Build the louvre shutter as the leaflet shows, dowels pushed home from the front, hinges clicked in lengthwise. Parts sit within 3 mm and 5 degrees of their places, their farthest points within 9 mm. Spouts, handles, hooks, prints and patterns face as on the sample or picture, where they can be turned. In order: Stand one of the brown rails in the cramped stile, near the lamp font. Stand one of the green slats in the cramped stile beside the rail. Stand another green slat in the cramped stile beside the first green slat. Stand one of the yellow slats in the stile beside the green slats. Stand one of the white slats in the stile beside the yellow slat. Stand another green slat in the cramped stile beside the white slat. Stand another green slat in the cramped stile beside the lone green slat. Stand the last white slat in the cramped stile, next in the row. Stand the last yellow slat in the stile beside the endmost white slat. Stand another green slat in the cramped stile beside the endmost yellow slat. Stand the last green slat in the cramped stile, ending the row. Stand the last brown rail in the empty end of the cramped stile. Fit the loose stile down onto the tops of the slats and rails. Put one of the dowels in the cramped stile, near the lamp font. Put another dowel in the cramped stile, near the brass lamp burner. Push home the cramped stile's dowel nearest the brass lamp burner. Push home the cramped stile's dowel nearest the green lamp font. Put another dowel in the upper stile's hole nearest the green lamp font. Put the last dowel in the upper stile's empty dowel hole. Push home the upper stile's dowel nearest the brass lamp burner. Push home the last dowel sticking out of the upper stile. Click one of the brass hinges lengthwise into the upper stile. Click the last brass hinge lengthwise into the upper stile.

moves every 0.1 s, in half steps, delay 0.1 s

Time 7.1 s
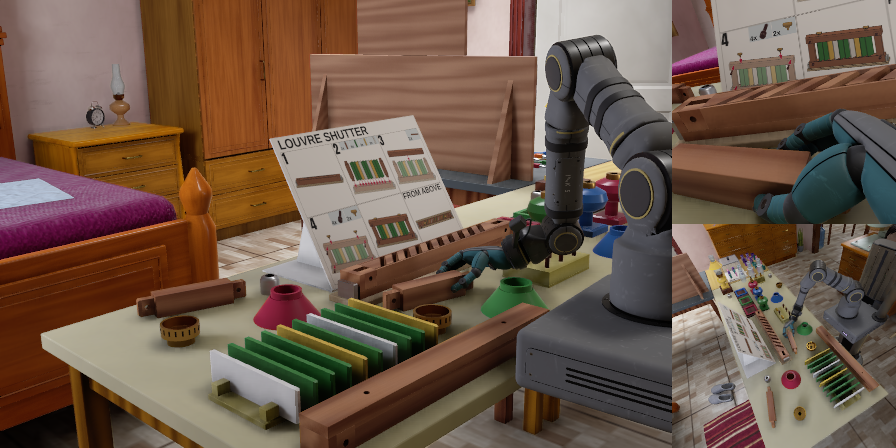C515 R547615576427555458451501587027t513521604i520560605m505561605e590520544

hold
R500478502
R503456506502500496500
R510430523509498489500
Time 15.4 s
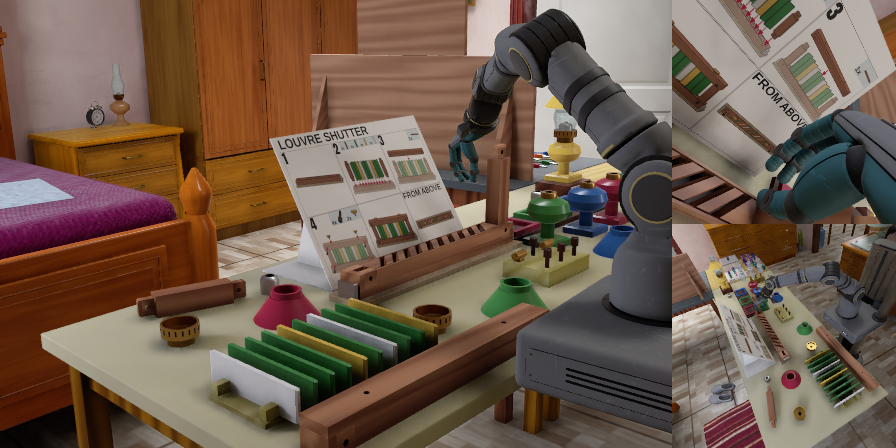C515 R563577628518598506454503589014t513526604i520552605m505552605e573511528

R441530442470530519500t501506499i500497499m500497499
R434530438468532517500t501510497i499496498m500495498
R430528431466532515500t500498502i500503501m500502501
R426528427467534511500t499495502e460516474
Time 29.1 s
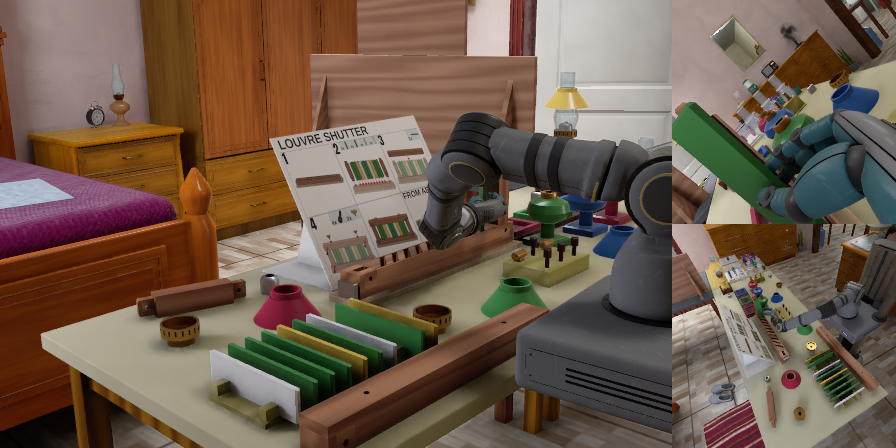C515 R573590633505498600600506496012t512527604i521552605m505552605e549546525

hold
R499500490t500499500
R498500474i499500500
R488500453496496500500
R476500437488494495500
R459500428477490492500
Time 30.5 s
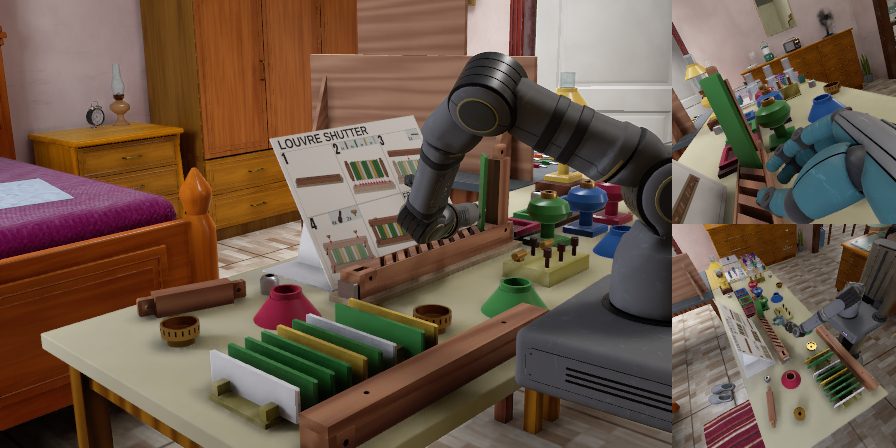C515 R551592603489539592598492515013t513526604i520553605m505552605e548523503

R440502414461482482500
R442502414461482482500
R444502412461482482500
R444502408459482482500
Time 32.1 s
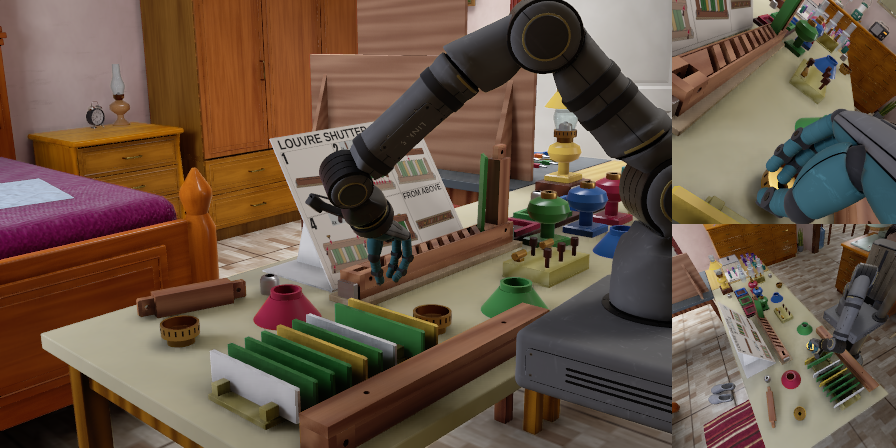C515 R515596532494599515576495565013t513526604i520553605m505552605e561506493

R483532446481492492500
R492530473490496497500
hold
hold
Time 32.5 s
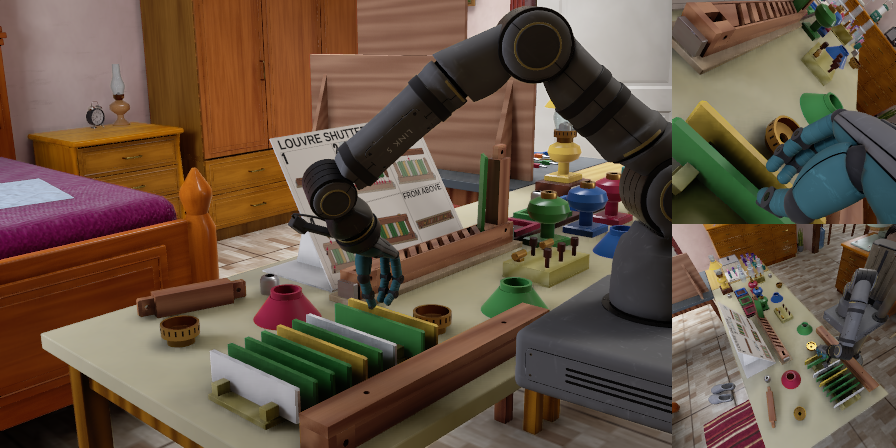C515 R511601520500600501572499569013t513526604i520553605m505552605e558509493

hold
hold
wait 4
R500508504498500500500
R497516506498500498500e491510513
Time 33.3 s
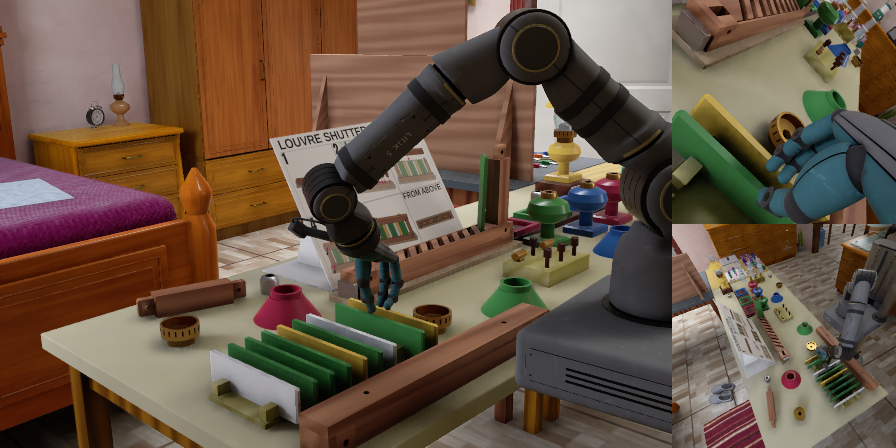C515 R511602520500600500572500569013t513526604i520553605m505552605e558509493

R496524504503500494500e483520514
R496526502507500493500e477526510
R496522500509500491500
R496516498509500491500
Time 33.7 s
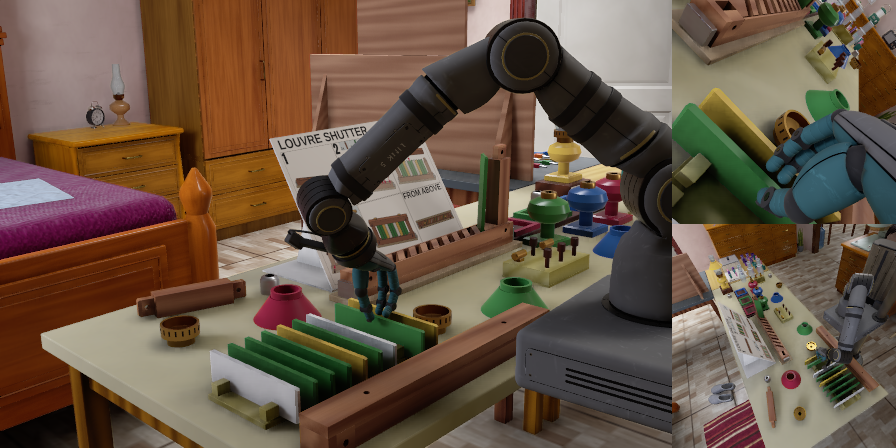C515 R511606520503600502572496569013t513526604i520553605m505552605e555512495

hold
hold
hold
Rt500502500i500497500m500497500
Rt500504500i500495500m500495500
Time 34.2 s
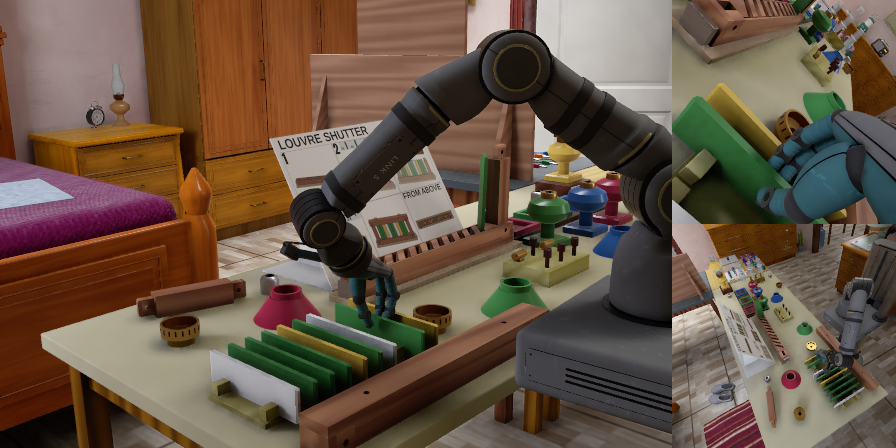C515 R510607520506600506572492569013t513526604i520553605m505552605e552515494

Rt500504500i500495500
Rt500504500i500494500m500495500
Rt500504500i500494500m500495500
Rt500499500i500494500m501500500
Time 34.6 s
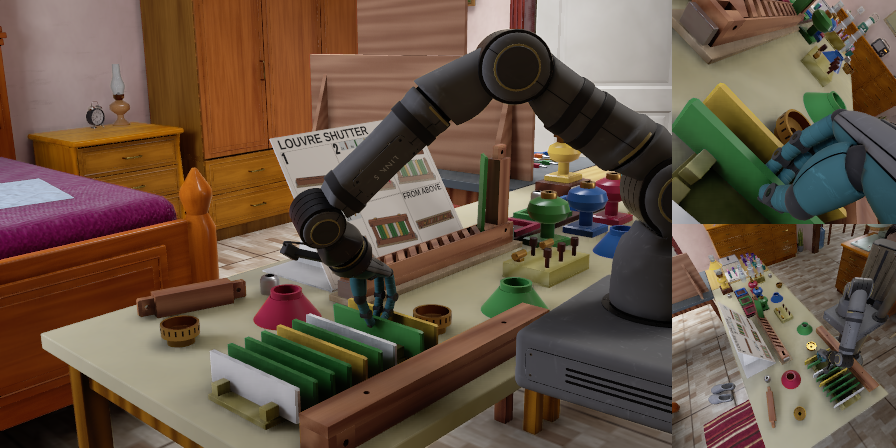C515 R510607520506600506572492569006t513530604i520548606m505548605e552515494

Rt500504499i500498499m500499499
Rt501509497i499497498m500497498
R500502500t501513496i498496497m499495497
hold
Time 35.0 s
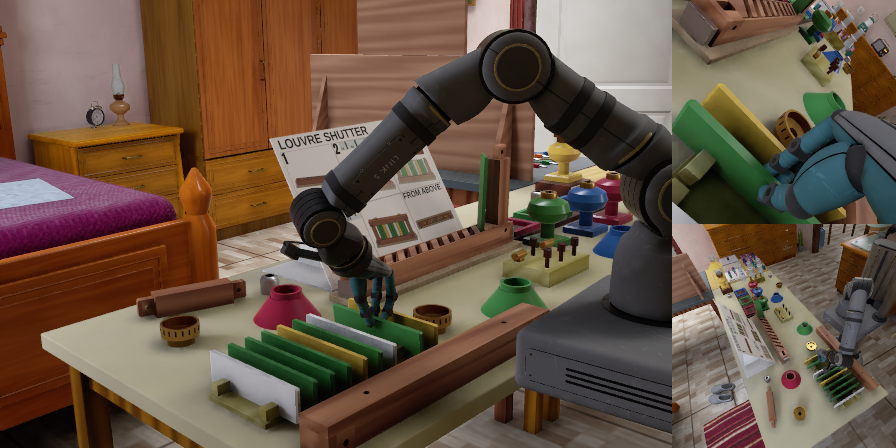C515 R510607520506600506572492569004t513529605i520545606m505546605e553515494

Ri499496497
Rt501510496
Rm500496498
hold
R502494502
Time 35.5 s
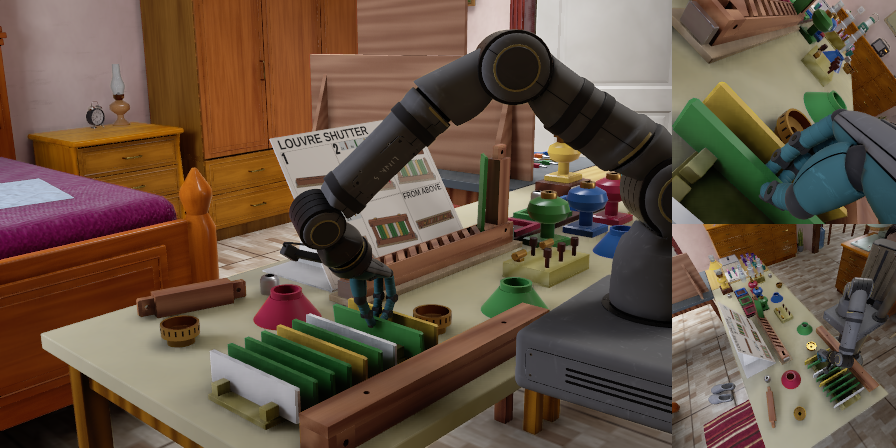C515 R510608520506600505572492569003t513531604i520546605m505546605e552515494

R502478502
R502456502
R508430505504500500500
R519414512508502503500
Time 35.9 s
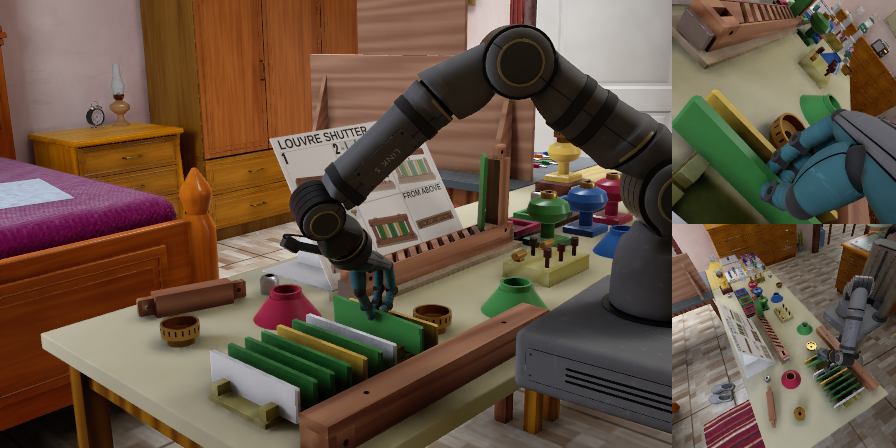C515 R510603520506600505572492569003t513531604i520546605m505546605e554514494

R542408522517506508500
R563412536527510513500
R578420549535514515500
R581430560537516517500
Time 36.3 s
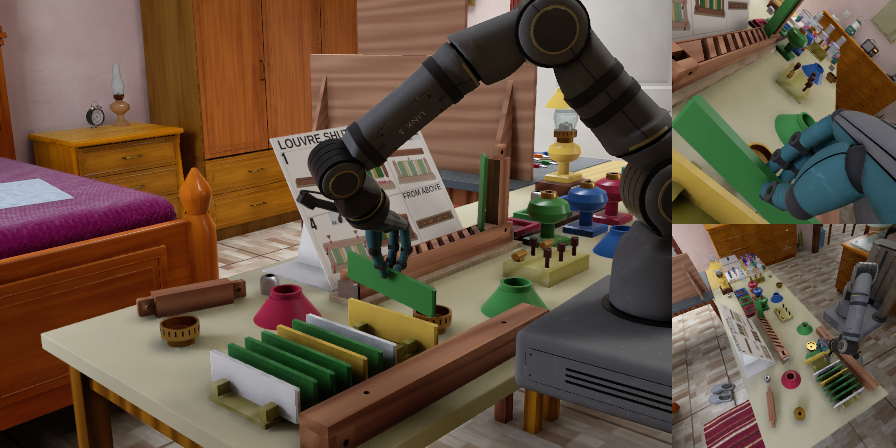C515 R517588524502599516575488565003t513531604i520546605m505546605e563504493

R578440572539516518500
R573450579541516518500
R568462587541516518500
R562472592541516518500
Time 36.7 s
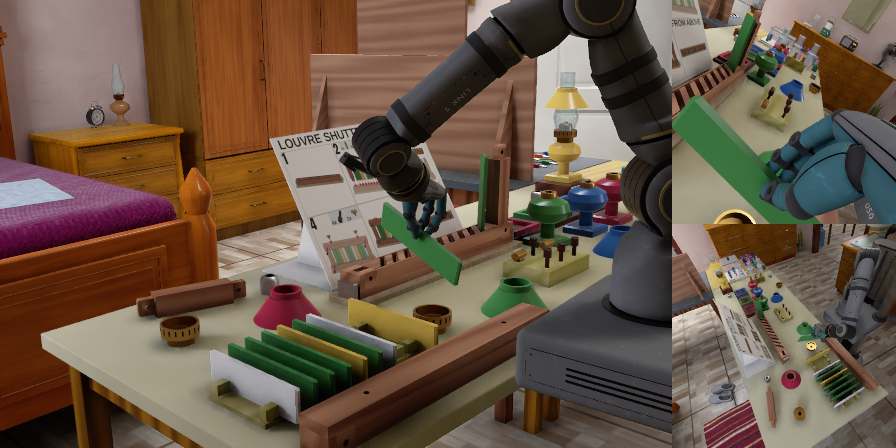C515 R530577537494592539582483555003t513531604i520546605m505546605e576496493

R557480598541516518500
R555486602541516518500
R550494605541516518500
R548500609541516518500
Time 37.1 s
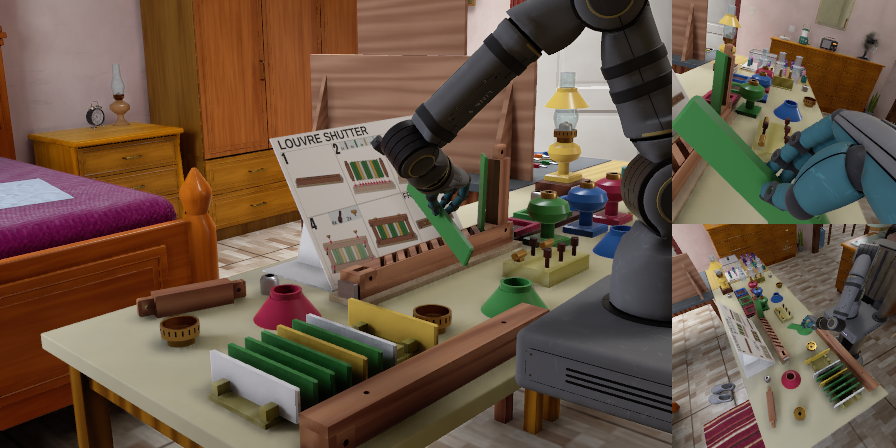C515 R540574554489579560589480542003t513531604i520546605m505546605e581494494

R544506613541516518500
R541510616540516520500e456522522
R541512618540516520500e445530525
R539514618540516520500t501509497i499494497
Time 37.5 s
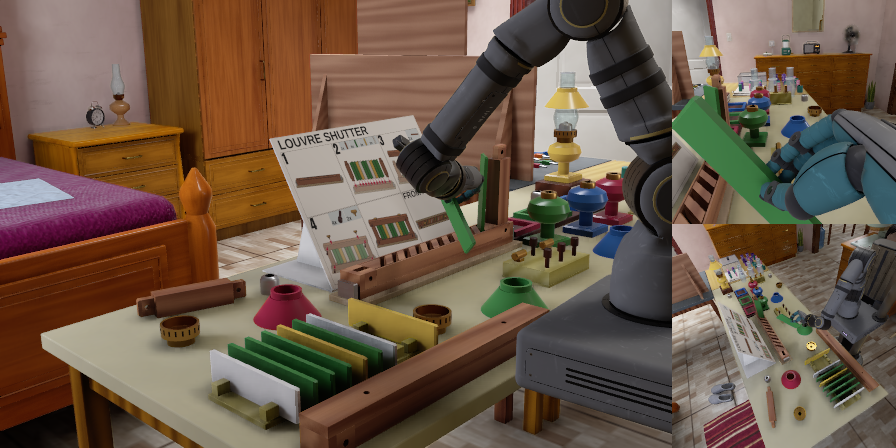C515 R548574574488561578594482528003t513531604i520546605m505546605e577496498

R539516620541516518500
R539518622541514518500
R539518622541514518500
R539516620540514520500
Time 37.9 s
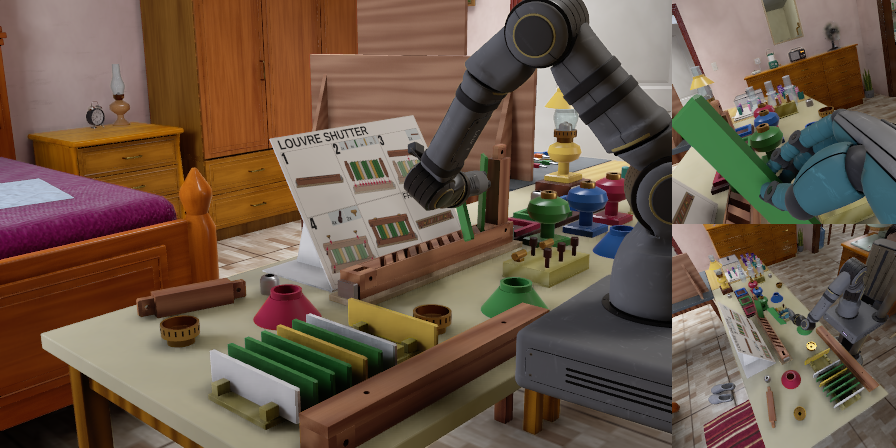C515 R555576595491539592598487515003t513531604i520546605m505546605e566504505

R539514618540516520500
R539512616540516520500
R540512610539514518500
R537512598535512515500
